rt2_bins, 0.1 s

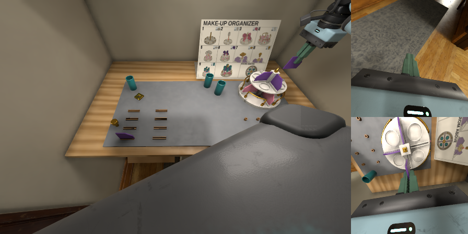R 400 -708 1011, 1 1 -100, 94 -35 0, 3. L -161 267 388, -82 0 -57, 0 100 0, 0. Base. Head -25 56. Camera 182 -31 1290, 51 -24 -83, -42 -91 0

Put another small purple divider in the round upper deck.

0 128 128 117 128 128 128 255 128 128 128 128 128 128 254 128 128 128 128 128
